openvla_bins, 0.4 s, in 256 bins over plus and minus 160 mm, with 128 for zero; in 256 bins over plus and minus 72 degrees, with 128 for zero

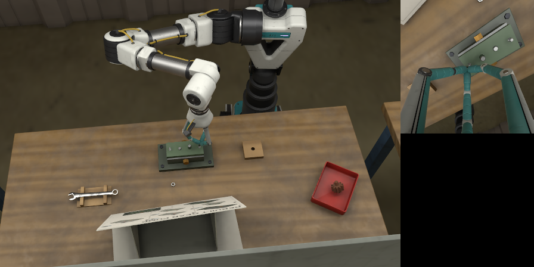R 2 29 1543, 2 53 85, -52 -72 46, 1, tips 0 -7 198, 6 4 198, -5 3 198. Base. Camera 1423, -2 -53 -85

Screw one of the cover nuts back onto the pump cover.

127 130 132 128 127 127 1 128 128 128 128 128 128 128 128 128 128 128 128
